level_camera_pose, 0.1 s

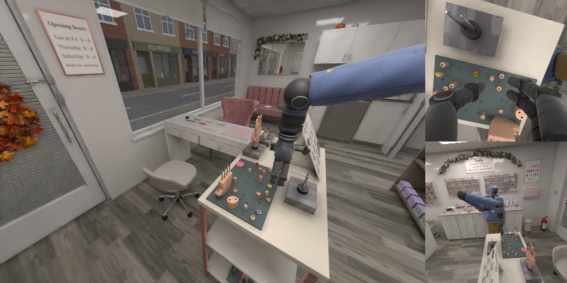R 276 420 471, 1 100 0, -40 0 -91, 43, tips 0 -33 176, 15 33 178, -15 33 178. Camera 1413, 0 47 88, 100 0 0
R569605368501600500460500409043t500500500i500500500m500500500

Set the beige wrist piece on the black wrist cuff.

R556610366500600500472500404045t500499500
